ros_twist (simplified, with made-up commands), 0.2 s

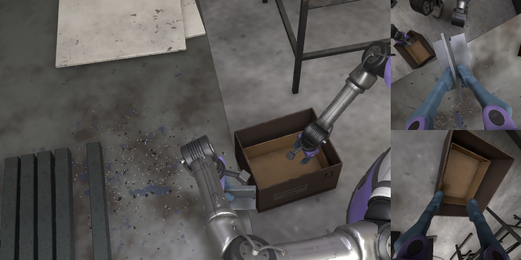R 453 -172 364, 23 -11 -97, 82 -52 26, 50. L 428 298 827, -24 -15 -96, -55 83 0, 4. Camera 18 786 2093, 40 -39 -83, -79 -61 -9

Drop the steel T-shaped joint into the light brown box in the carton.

right_twist: {linear: {x: -0.011, y: 0.033, z: 0.229}, angular: {x: 0.20, y: -0.01, z: 0.19}}
right_gripper: {position: 0.050}
left_twist: {linear: {x: -0.013, y: -0.074, z: 0.005}, angular: {x: -0.11, y: 0.13, z: 0.49}}
left_gripper: {position: 0.000}
